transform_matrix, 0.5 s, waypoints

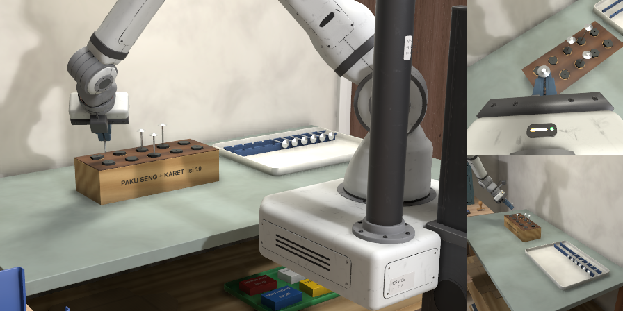R 597 258 135, 61 -38 -70, -53 -85 0, 2. Base. Camera -813 948 506, 78 -56 -26, -58 -81 0
matrix: 0.594 -0.530 0.605 0.597 -0.371 -0.848 -0.378 0.258 0.713 0.000 -0.701 0.135; gripper: 0.002
base: 0.000 0.000 0.000

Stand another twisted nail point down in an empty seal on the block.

matrix: 0.595 -0.531 0.603 0.586 -0.371 -0.847 -0.380 0.258 0.712 0.003 -0.702 0.126; gripper: 0.000
